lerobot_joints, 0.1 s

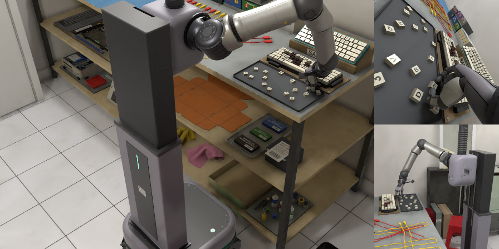R joints 129 40 -5 100 -138 27 51, 458 -266 7, 0 0 -100, 60 80 0, 10, tips 14 23 91, 14 56 92, 5 36 62, -8 34 56. Torso joints 799. Base. Camera -784 -1043 976, 50 60 -62, 75 -66 -4
{"j1.pos": 129.0, "j2.pos": 40.3, "j3.pos": -5.4, "j4.pos": 99.8, "j5.pos": -137.5, "j6.pos": 26.6, "j7.pos": 51.4, "grip.pos": 13, "thumb_x.pos": 14.4, "thumb_y.pos": 23.3, "thumb_z.pos": 90.6, "index_x.pos": 14.3, "index_y.pos": 55.9, "index_z.pos": 92.0, "middle_x.pos": 5.4, "middle_y.pos": 36.3, "middle_z.pos": 62.1, "ring_x.pos": -8.3, "ring_y.pos": 34.0, "ring_z.pos": 55.6, "t1.pos": 798.9, "forward.pos": 0.0, "left.pos": 0.0, "turn_left.pos": 0.0}

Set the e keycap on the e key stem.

{"j1.pos": 128.5, "j2.pos": 40.5, "j3.pos": -5.2, "j4.pos": 99.6, "j5.pos": -137.4, "j6.pos": 26.5, "j7.pos": 51.1, "grip.pos": 5, "thumb_x.pos": 14.4, "thumb_y.pos": 26.8, "thumb_z.pos": 90.6, "index_x.pos": 15.3, "index_y.pos": 51.0, "index_z.pos": 92.0, "middle_x.pos": 5.3, "middle_y.pos": 36.4, "middle_z.pos": 61.7, "ring_x.pos": -8.3, "ring_y.pos": 33.9, "ring_z.pos": 55.3, "t1.pos": 798.9, "forward.pos": 0.0, "left.pos": 0.0, "turn_left.pos": 0.0}
